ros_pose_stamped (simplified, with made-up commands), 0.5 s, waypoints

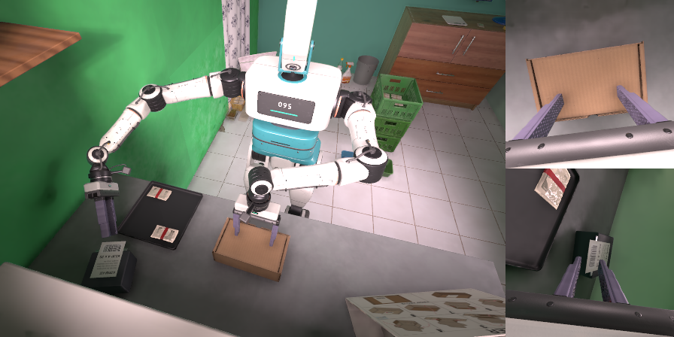R 676 -436 98, 69 46 -57, 54 21 82, 35. L 529 18 86, 14 0 -99, 2 -100 0, 109. Base. Camera 906 124 878, -63 -20 -75, -32 95 2
right_pose: {position: {x: 0.6762, y: -0.4359, z: 0.0976}, orientation: {x: 0.464, y: 0.753, z: 0.423, w: 0.194}}
right_gripper: {position: 0.0350}
left_pose: {position: {x: 0.5292, y: 0.0177, z: 0.0859}, orientation: {x: -0.998, y: -0.008, z: -0.068, w: 0.000}}
left_gripper: {position: 0.1095}
base: {forward: 0.0000, left: 0.0000, turn_left: 0.000}

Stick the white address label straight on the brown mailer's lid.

right_pose: {position: {x: 0.6935, y: -0.4210, z: 0.0885}, orientation: {x: 0.464, y: 0.754, z: 0.423, w: 0.194}}
left_pose: {position: {x: 0.5349, y: 0.0288, z: 0.1068}, orientation: {x: -0.998, y: -0.009, z: -0.063, w: -0.011}}
left_gripper: {position: 0.0695}
